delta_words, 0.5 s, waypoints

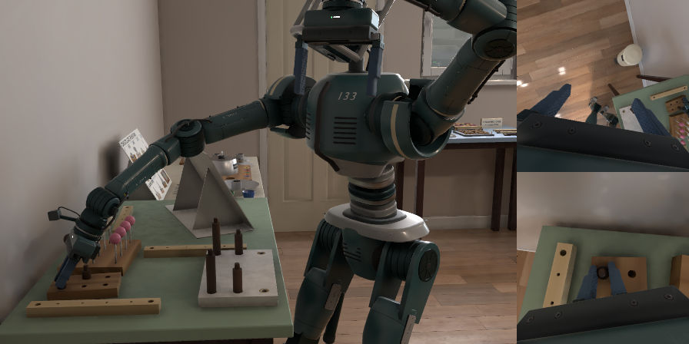R -477 523 1267, -49 85 -19, -37 0 93, 20. L 121 59 918, -11 98 -18, -88 -1 47, 110. Base. Camera 567, 0 21 98, 100 2 0

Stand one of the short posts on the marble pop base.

R right 1 up 20 tipaway 0 close 7 B500500500
